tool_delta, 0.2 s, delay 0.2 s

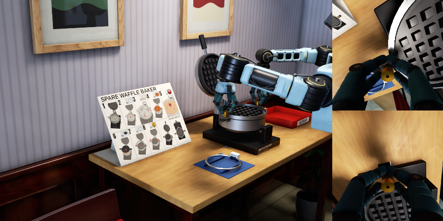R 470 488 1866, 0 100 0, 52 0 -85, 0, tips 19 -8 131, 19 5 131, -19 20 131, -19 -19 131. L 266 487 1694, 0 100 0, 96 0 28, 0, tips 19 4 131, 19 -9 132, -19 -19 131, -19 19 131. Base. Camera 664, 0 28 96, 100 -1 0

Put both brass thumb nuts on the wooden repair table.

R493485500501500390500t500502499i500494498m500494498r500505499 L492485500500500387501t500497498i500504498m500505499r500495498 B500500500
